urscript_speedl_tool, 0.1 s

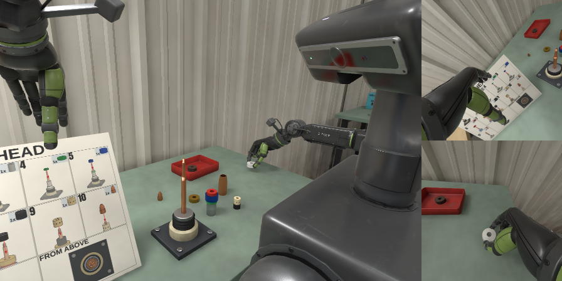R 182 393 952, -45 87 -20, -39 1 92, 17, tips 15 23 124, 15 67 125, 7 44 65, -9 41 58, -21 41 52. L -237 110 377, -1 100 1, 42 1 -91, 96, tips 15 12 123, 21 -106 124, 4 -106 125, -13 -107 122, -28 -104 102. Base. Camera 429, 1 30 95, 100 -3 0

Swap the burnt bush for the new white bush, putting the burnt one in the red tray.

speedl(in_tool([0.122, -0.057, -0.049, 0.09, 0.00, -0.16]), a=5) # right
rq_move(249) # right
set_thumb([0.000, 0.000, 0.000]) # right
set_index([0.000, 0.000, 0.000]) # right
set_middle([0.000, 0.010, -0.015]) # right
set_ring([-0.009, 0.007, -0.006]) # right
set_little([0.000, 0.000, 0.000]) # right
speedl(in_tool([0.000, 0.000, 0.000, 0.00, 0.00, 0.00]), a=5) # left
rq_move(0) # left
set_thumb([0.000, 0.000, 0.000]) # left
set_index([0.000, 0.000, 0.000]) # left
set_middle([0.000, 0.000, 0.000]) # left
set_ring([0.000, 0.000, 0.000]) # left
set_little([0.000, 0.000, 0.000]) # left
set_base([0.000, 0.000, 0.00])
